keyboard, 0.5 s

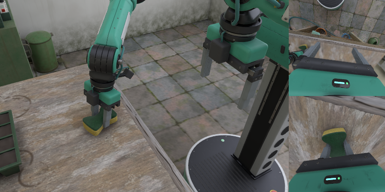R -135 580 559, -13 98 -13, 75 1 -67, 42. L 169 338 425, 0 100 0, 47 0 -89, 110. Camera 601, 0 65 76, 100 0 0

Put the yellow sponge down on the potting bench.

R> d21 r28 s37 x3
